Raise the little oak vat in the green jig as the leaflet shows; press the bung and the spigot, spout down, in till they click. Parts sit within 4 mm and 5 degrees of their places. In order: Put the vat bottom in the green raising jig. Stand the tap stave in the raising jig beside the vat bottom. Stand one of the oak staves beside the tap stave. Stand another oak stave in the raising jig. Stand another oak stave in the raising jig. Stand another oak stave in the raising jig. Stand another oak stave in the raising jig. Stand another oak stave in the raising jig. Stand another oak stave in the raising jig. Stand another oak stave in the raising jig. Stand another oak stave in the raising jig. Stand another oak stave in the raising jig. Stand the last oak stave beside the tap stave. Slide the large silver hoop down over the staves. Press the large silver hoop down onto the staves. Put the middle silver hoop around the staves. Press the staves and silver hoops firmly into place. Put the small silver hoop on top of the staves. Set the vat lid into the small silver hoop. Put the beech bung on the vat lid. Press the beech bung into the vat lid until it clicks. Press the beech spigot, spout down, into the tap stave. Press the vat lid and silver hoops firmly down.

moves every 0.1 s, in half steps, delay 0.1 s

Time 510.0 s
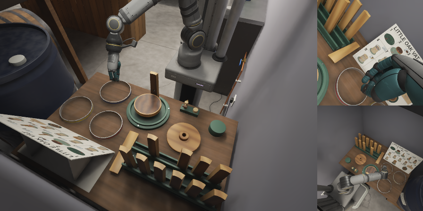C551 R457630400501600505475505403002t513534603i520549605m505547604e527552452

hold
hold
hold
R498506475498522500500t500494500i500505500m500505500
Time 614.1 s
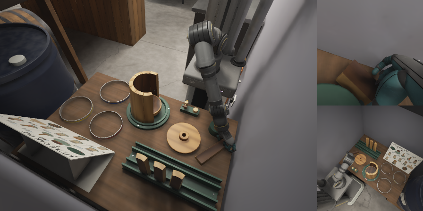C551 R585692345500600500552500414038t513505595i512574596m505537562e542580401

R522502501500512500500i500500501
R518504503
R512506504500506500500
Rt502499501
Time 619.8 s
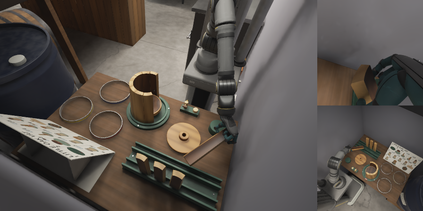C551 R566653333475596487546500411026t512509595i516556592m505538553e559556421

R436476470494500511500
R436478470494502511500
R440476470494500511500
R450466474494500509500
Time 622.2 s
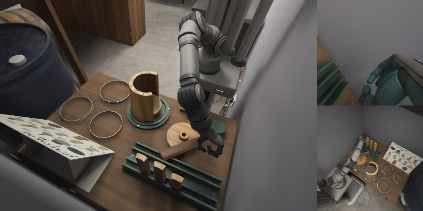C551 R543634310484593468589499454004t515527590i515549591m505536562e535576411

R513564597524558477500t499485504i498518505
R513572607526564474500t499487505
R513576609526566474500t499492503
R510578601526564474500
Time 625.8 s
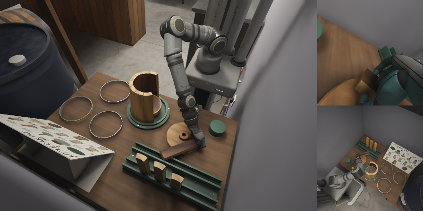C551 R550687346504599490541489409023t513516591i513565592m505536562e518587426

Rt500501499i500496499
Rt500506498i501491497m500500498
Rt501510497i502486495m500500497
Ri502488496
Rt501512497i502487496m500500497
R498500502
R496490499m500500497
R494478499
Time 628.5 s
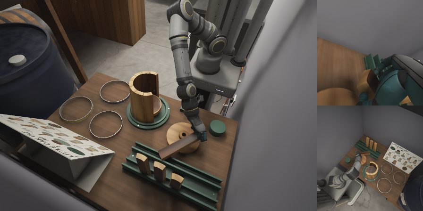C551 R548668345504599491541490409022t514516591i514563592m505538553e525574431

Re513488492
Re518484489
Re522482487
Re525480484
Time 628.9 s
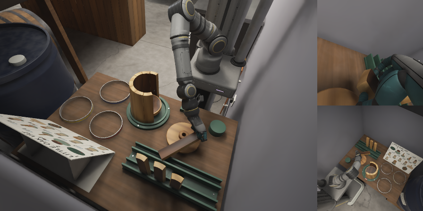C551 R548668345505599491541490409022t514516591i514563592m505538553e526572430

Re529478482
Re534476477
Re543474474
Re551472470
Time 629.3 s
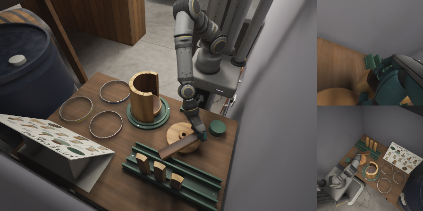C551 R548669345505599491541490409022t514516591i514563592m505538553e531569427

Re558472465
Re565474462
Re569478460
Re571482461
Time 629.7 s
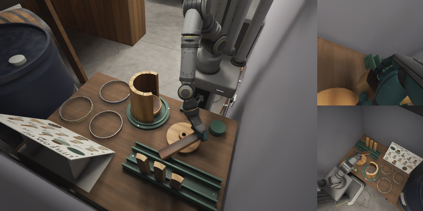C551 R548669345505599491541490409022t514516591i514563592m505538553e540564421

Re562488467
hold
hold
hold
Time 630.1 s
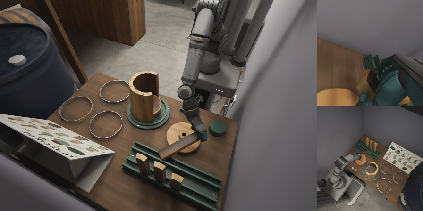C551 R548668345505599491541490409022t514516591i514563592m505538553e550562416

hold
R498484502501502496500
R498468502499504492500
R496456501500506488500
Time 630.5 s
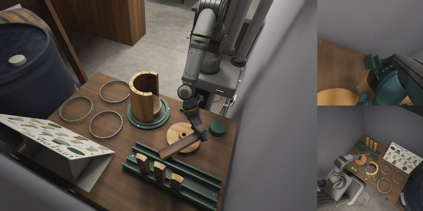C551 R548667345506599491540489409022t514516591i514563592m505538553e551561416

R498452500500506486500
R498450500500508486500
R498450500501508482500
R500446502502512474500t498511497i502487495
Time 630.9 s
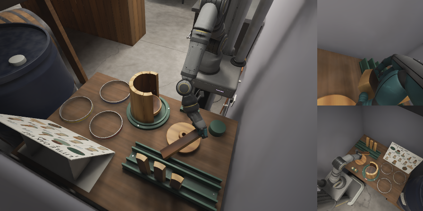C551 R548659345513599490536486408022t514516591i514563592m505538553e553559420

R500444502501514466500
R500442502502518460500
R502442502501518458500
R504444503501520456500
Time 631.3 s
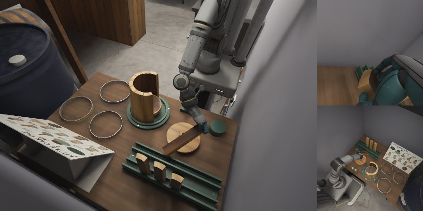C551 R548651345528595490527482405022t513516591i514562592m505538553e553557422

R506448503501520456500
R508454503501520456500
R507460505501518456500
R509464506501518456500
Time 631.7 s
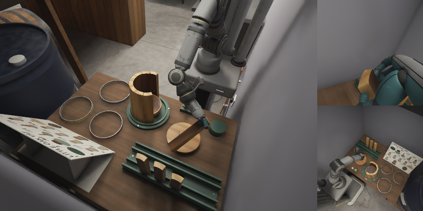C551 R550642346550585486510478403022t513516591i514562592m505538553e553556425

R511468506501518456500
R513470506501520458500
R513474506501520458500
R513478506501520458500
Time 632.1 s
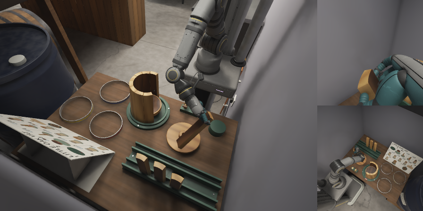C551 R553636346568570480494478403022t513516591i514562592m505538553e552556426

R515482506501518456500
R515486506503518456500
R515490504503518456500
R517496507501518456500
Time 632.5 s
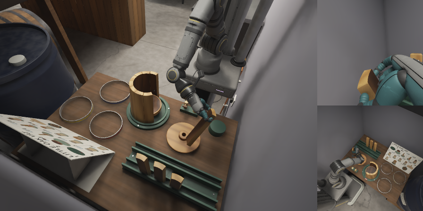C551 R556632347581551472478483404022t513516591i514562592m505538553e551556427

R515502506501520456500
R513506506501520456500
R511512506503518458500
R512520504501512470500
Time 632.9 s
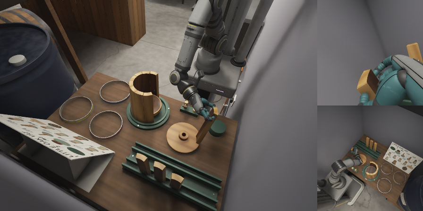C551 R559632348588527462462492408022t512516591i514562592m505538553e548558425

R510528504501508484500
R506534501
R502536500
R500528500
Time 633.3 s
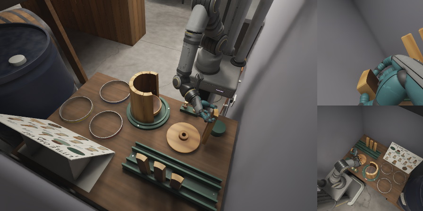C551 R560635348589518458458497409022t512516591i514562592m505538553e546560422

Rt502512497
hold
hold
hold
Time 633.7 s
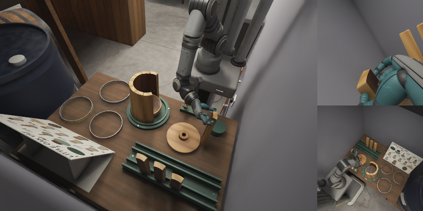C551 R560639348589518458458497410022t512516591i514562592m505538553e543563420

R496506499501500496500
R494512501501502494500
R492518501503504492500
R489518502503504494500
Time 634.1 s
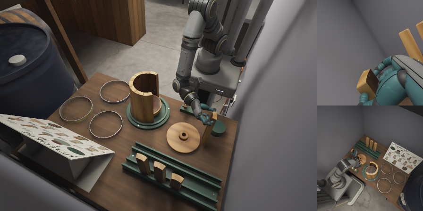C551 R560640348589516457457498410022t513516591i514562592m505538553e542564419

R489518502503504494500
R489518502503502494500
R489514502
R488508502
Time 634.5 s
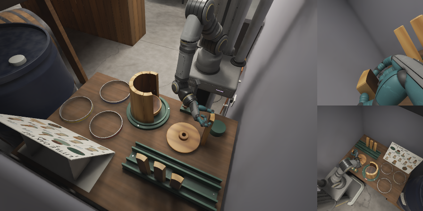C551 R559643349589514456455501410022t513516591i514562592m505538553e540566418

R488504502
R489504502
R491504503
hold
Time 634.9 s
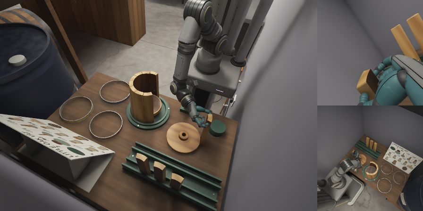C551 R557644349589514456455502410022t513516591i514562592m505538553e539567418

R496504501
R498504500
hold
hold
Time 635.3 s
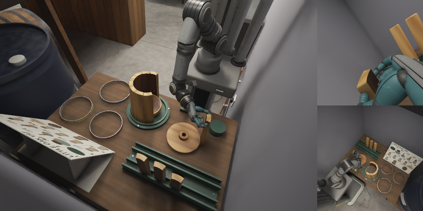C551 R556645349589514456455502410022t513516591i514562592m505538553e538568418

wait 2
Rt501509498i501490497
Rt500503499i500497499
Rt500499500i500501500
Rt500499500
Rt500498500i500502500
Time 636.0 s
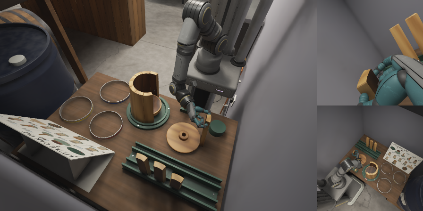C551 R556645349589514456455501410023t513515591i513564592m505538553e538568418

Rt499497500i500502500
Rt498495500i499506500m500500501
Rt499489506i499511506m500499505
Rt501490508i500508507m500498506
Ri500507506m500499506
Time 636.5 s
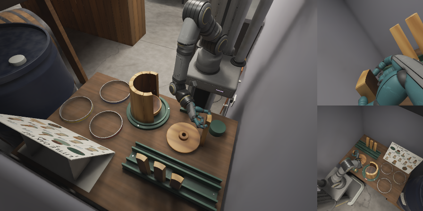C551 R556645349589514456455502410032t512509592i513570593m505537554e538568418

Rm500500505
Ri500501501
R498500502
R487496504
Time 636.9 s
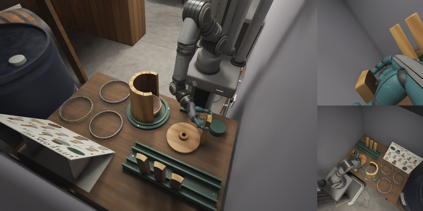C551 R556645349589514456455502410042t513502599i513577599m505536561e538568418

R474492508
R464488508
R464482510502502500500
R470472509515512506500
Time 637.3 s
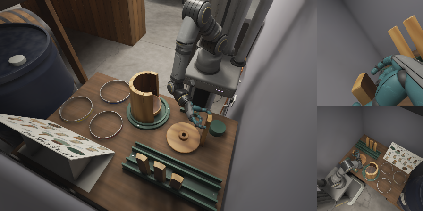C551 R553644350589514456455501411042t513502599i513577599m505537562e538568419

R479458507532524513500
R487444506547536520500
R493436507557542525500
R501438506561546526500
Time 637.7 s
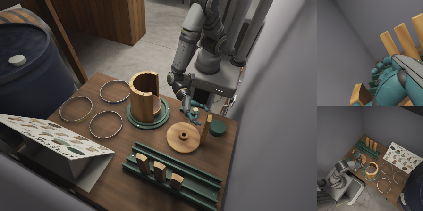C551 R549637351580529448443514419042t513502599i513577599m505537562e554554431

R508448503562546528500
R510464502553542525500
R506474499543534521500
R502482498534528518500
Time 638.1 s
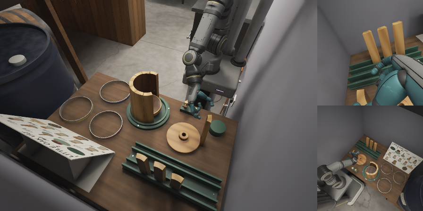C551 R550631352563555446425527440042t513502599i513576599m505537562e571548444

R503484494530526515500
R505484493530526515500
R507486493534526516500e558504489
R507490495536528518500
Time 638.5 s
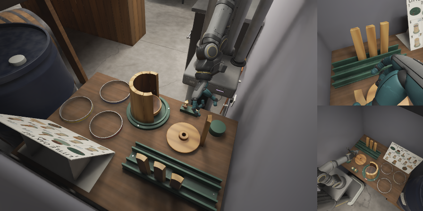C551 R550629352550571450414530458042t513502599i513576599m505537562e578548448

R507492497542532519500
R513490496551538522500e577522448
R515486492558544528500e583534426
R520488491562548528500e586548404
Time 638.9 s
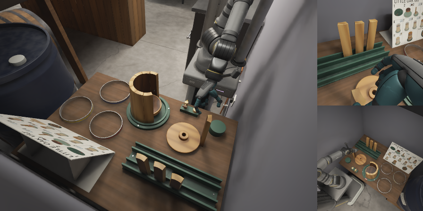C551 R552626351531587463405527484042t513502599i513576599m505537562e593551440

R522492491562548528500e578560393
R521496493559544524500
R517500495548534518500
R509502497529520511500
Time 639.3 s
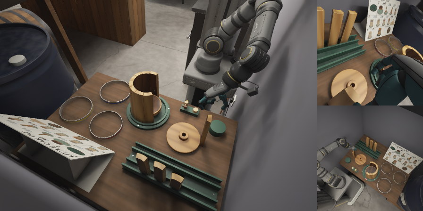C551 R554625350511598487402513513042t513502599i513576599m505537562e603559427

hold
hold
hold
R498498500
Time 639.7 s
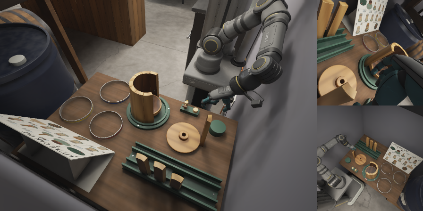C551 R556625350506600498403506523042t513502599i513576599m505537562e606564420

hold
Rt500499501i501502502m500500503
Rt500495503i502506504m499502517
Rt500491505i505510505m499520536
Rt501490504m500540538
Rt502493501i505503502m501550525
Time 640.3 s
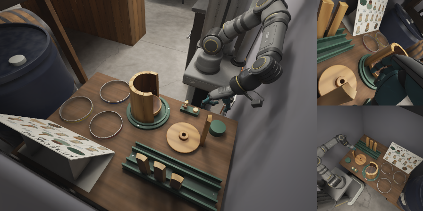C551 R556625350506600498403506523052t513497602i515584603m504539580e606564420

Rt499496500i503502500m501532509
Rm501519501
hold
Rt500502501i500498501m500499500
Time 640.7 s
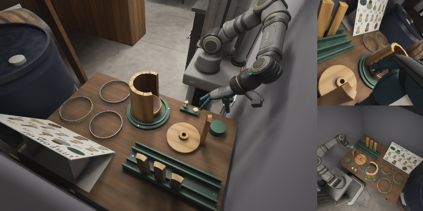C551 R556625350506600498403506523081t513490603i520589604m505585606e606564420

R498510500t500508501i500492501m500490499
R500520500t500511501i500488501
R500528500t500512501i500488500m500489500
R500530500i500490499m500488500
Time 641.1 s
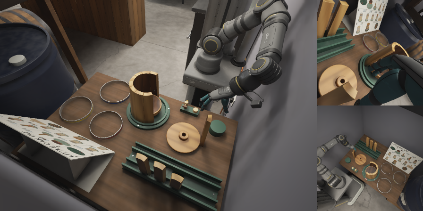C551 R556627350506600498403506523073t512495604i520581606m505580605e606564420

R498530500t500506499i500489500m500488500
R500532500t500503498i500488500m500488500
R500532500t500507499i500495500m500495500
R500530500t500510500i500495500m500495500
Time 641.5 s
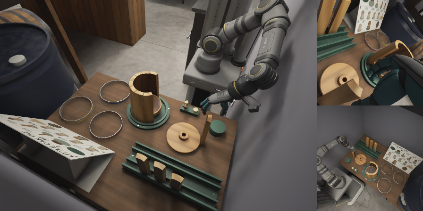C551 R556632350506600498403506523049t513505605i520567605m505566605e607566419

R498520500t500501500i500499500m500499500
R498512500t500506500i500494500m500494499
Rt500503500i500498500m500499500
Rt500505500
